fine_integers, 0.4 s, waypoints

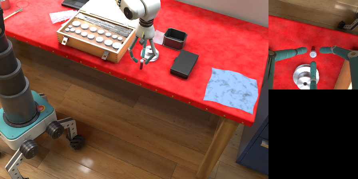R 438 -459 61, 0 0 -100, 0 100 0, 35, tips 0 -24 200, 21 12 200, -21 12 200. Base. Camera -362 -1044 988, 52 40 -76, 66 -75 6
43827,-45909,6135,8,31404,11,3519,0,-2417,19966,2056,1217,19951,-2060,1215,19952,0,0,0

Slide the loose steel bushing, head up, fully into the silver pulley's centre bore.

43859,-45946,5731,6,31402,3,3306,0,-2178,19969,1869,1079,19955,-1872,1077,19956,-8,3,0
